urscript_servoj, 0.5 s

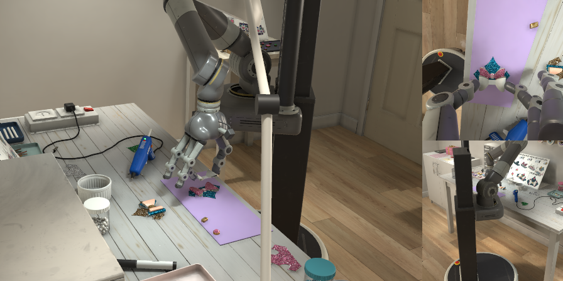R joints -23 45 72 113 -71 71 59, 166 479 818, 2 2 -100, 77 64 2, 52, tips 0 -39 175, 30 101 173, 0 36 178, -30 101 173. Torso joints 613. Base. Camera 74 1805 1478, 5 -92 -39, -100 -8 4
servoj([-0.4084, 0.7830, 1.2483, 1.9805, -1.2416, 1.2403, 1.0361])
rq_move(169)
set_thumb([0.000, -0.039, 0.175])
set_index([0.030, 0.101, 0.173])
set_middle([0.000, 0.036, 0.178])
set_ring([-0.030, 0.101, 0.173])
set_torso([0.613])
set_base([0.000, 0.000, 0.0000])

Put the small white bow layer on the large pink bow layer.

servoj([-0.4416, 0.8252, 1.1918, 1.9921, -1.2722, 1.1914, 1.0537])
rq_move(193)
set_thumb([0.000, -0.035, 0.175])
set_index([0.030, 0.100, 0.174])
set_middle([0.000, 0.029, 0.176])
set_ring([-0.030, 0.100, 0.173])
